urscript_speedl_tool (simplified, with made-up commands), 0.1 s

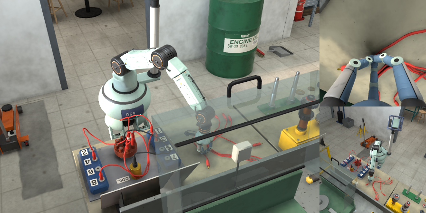R 196 1263 1255, 0 100 -1, 68 1 74, 0, tips 0 -1 146, 7 5 141, -4 7 147. Base. Camera 1280, -2 60 80, 100 3 0

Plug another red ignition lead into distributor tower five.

speedl(in_tool([-0.007, -0.002, -0.023, 0.00, 0.00, 0.00]), a=5)
rq_move(255)
set_thumb([0.000, -0.201, 0.060])
set_index([0.141, 0.089, 0.070])
set_middle([-0.209, 0.120, 0.100])
set_base([0.000, 0.000, 0.00])
